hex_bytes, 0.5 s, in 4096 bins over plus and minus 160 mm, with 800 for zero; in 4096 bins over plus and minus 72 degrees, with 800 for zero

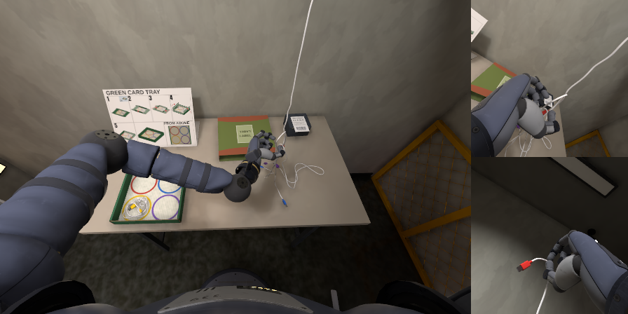R 106 -436 424, -21 4 98, -1 -100 3, 0, tips 17 40 107, 19 53 108, 7 45 65, -10 42 57, -21 41 52. L 140 481 402, 90 20 39, 40 1 -92, 15, tips 17 -26 107, 17 -68 108, 6 -44 75, -10 -40 66, -22 -39 60. Base. Head 0 54. Camera 1629, 0 81 58, 100 0 0

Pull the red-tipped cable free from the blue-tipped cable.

800800800800800800FFF800800800800800800800800800800800800800800800800800800800800800F027FF7BA7FE80D870801800800800800800800800800800800800800800800
